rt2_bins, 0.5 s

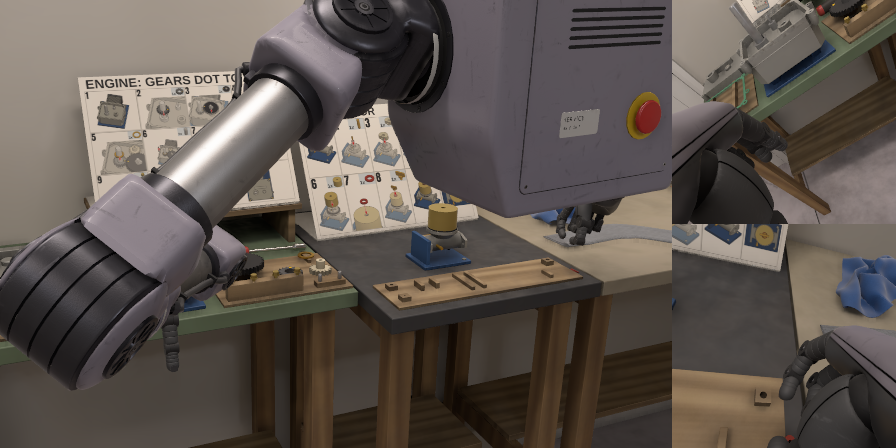R 429 -532 62, 4 31 -95, 87 -48 -12, 17, tips 15 24 109, 23 69 110, 5 44 74, -11 40 66, -27 37 59. L 292 342 117, 0 0 -100, -100 0 0, 96, tips 15 12 123, 26 -105 124, 5 -106 125, -16 -106 122, -40 -102 103. Base. Camera -613 607 597, 82 -48 -32, -50 -87 2

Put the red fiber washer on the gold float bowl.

0 124 105 96 147 123 137 216 128 129 127 128 124 127 128 128 128 128 128 128 128 128 128 128 128 128 128 128 128 0 128 128 128 128 128 128 128 128 128 128 128 128 128 128 128 128 128 128
